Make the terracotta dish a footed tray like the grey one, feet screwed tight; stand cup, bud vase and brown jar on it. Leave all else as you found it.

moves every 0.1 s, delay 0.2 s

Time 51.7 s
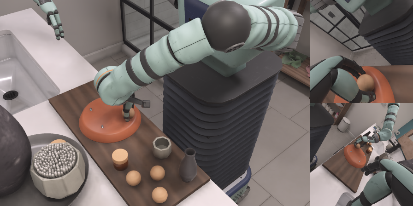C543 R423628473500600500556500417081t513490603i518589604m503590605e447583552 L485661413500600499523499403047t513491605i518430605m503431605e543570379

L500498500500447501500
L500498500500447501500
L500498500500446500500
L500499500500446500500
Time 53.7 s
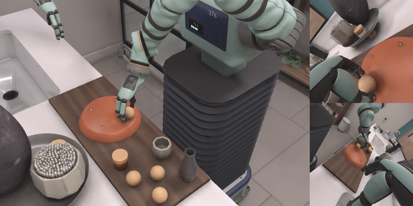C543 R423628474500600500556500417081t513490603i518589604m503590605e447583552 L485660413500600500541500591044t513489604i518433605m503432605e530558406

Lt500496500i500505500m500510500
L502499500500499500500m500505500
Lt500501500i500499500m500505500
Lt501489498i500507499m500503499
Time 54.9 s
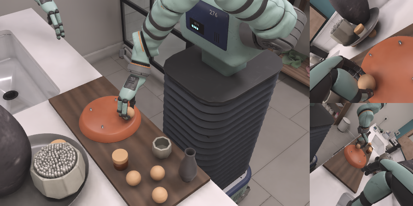C543 R424628474500600500556500417081t513490603i518589604m503590605e447583552 L485661413500600499540501592028t512481604i518439605m503442605e530559406

L501507499501502500500
L501507499501508500500
L501507499500515500500t504468488
L501507499500518500500
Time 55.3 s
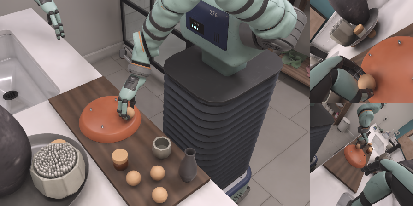C543 R424628474500600500556500417081t513490603i518589604m503590605e447583552 L485661413499600500547501588028t513481604i518440605m503442605e531559405

L500507499500519499500
L500507499500519499500t503469489i499521494m501510497
L500507499500519500500
L500507499501520500500
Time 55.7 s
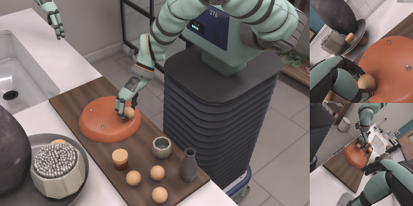C543 R424628474500600500556500417081t513490603i518589604m503590605e447583552 L485661413499600499570501571028t515481604i517440605m503442604e534560398

L500507500501520499500
L500507500500519499500
L499507500500519500500
L499507501500520500500t499470489
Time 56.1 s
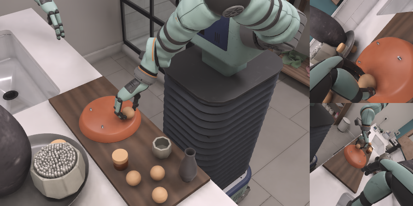C543 R424628473500600500556500417081t513490603i518589604m503590605e447583552 L485661413500600500587500549027t518481604i516440605m502443604e539561390

L499507501500520500500
L499507501500520500500
L500506501500520500500
L500506501500520500500
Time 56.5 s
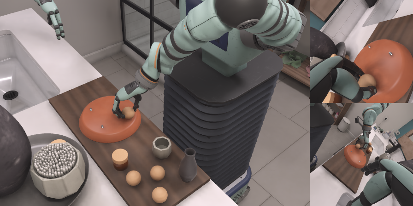C543 R424628473500600500556500417081t513490603i518589604m503590605e447583552 L485661413499600500597501525027t521481604i516441605m503444604e544564383

L500506501500518500500
L501506501500512500500
hold
Lt491473491i502518495m501507498
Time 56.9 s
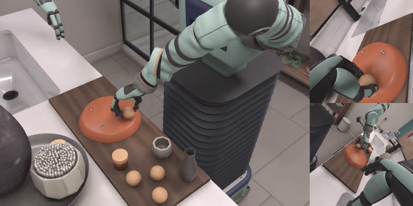C543 R424628473500600500556500417081t513490603i518589604m503590605e447583552 L485661413499600500600501502025t526480603i515441605m503444604e547564380

hold
Lt494480494i502514496m501505498
L501505502500500499500t497493499i501505499m500502499
L501504503500498499500t500501500i499500500m500499500e494502503
L500502504500497500500t500501500i499499500m500499500e494501504
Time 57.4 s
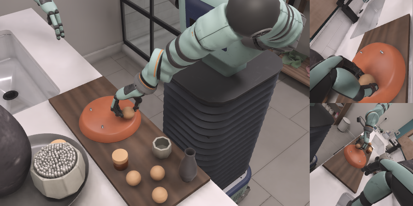C543 R424628473500600500556500417081t513490603i518589604m503590605e447583552 L485661413500600500600500502025t527480603i515440605m502444604e547564380

L501499504500497500500t500502500i500499500m500498500
L502496503t500502500i500498500m500498500
L502493501t500503500i500497500m501497500
L502486500500499501500t494509501i501491500m501489500
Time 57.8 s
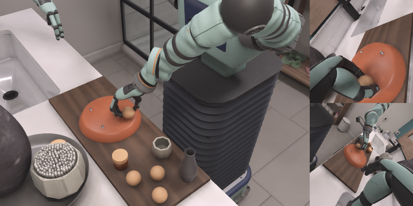C543 R423628474500600500556500417081t513490603i518589604m503590605e447583552 L484661414500600500600500507030t527482603i515438605m502441604e546563381

L502480497500496501500t490510501i502491500m501488501
L503481486500492500500t490508501
L504485475500488500500t492504500i502497500
L505492467500485500500e517503486
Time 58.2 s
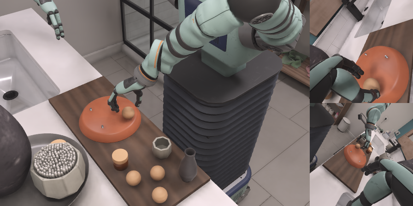C543 R423628474500600500556500417081t513490603i518589604m503590605e447583552 L485654412499600500599501513050t518492604i516429605m503429605e550558383

L506499462500484500500t497500500e517515477
L506503459500483500500e517519475
L506503460500483500500e514518480
L507503461499483500500t499500500e514516483
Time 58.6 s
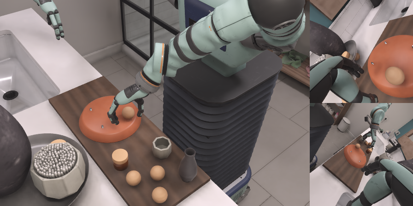C543 R423628473500600500556500417081t513490603i518589604m503590605e447583552 L487653393499600501592500540052t514493604i517428605m503428605e559562375

L506503462499484500500e511514487
L506503461500484500500e509512490
L506502461500484500500e509513490
L505502465499485500500e507512491
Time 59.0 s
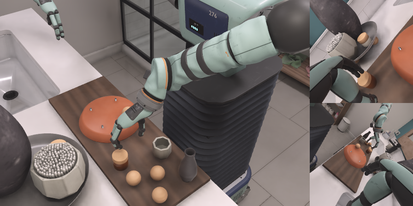C543 R423628474500600500556500417081t513490603i518589604m503590605e447583552 L489655378500600500581500559052t513493604i517428605m503428605e565567369

L505502470499487500500e502509495
L504501477500490500500e500504498
L503500485500493500500
L502499493
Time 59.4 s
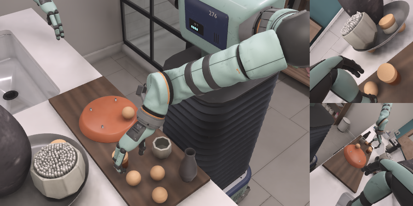C543 R423628473500600500556500417081t513490603i518589604m503590605e447583552 L491656364500600501568500574052t513493604i517428605m503428605e568571366

hold
hold
L501506500
L502514499
